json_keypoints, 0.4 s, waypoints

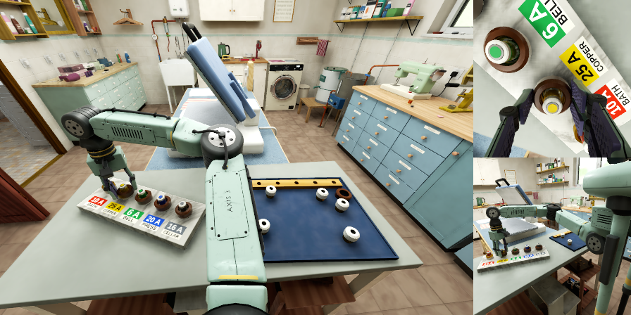R 651 381 66, 0 0 -100, -48 88 0, 49. Base. Camera 243 -1 503, 80 -1 -60, -1 -100 0
{"arm": {"points": [651.5, 380.7, 186.2, 667.7, 350.7, 66.1, 634.4, 410.9, 66.3]}, "base": [0.0, 0.0, 0.000]}

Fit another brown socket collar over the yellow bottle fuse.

{"arm": {"points": [652.0, 380.8, 184.1, 670.9, 346.4, 64.0, 632.6, 415.5, 64.1]}}
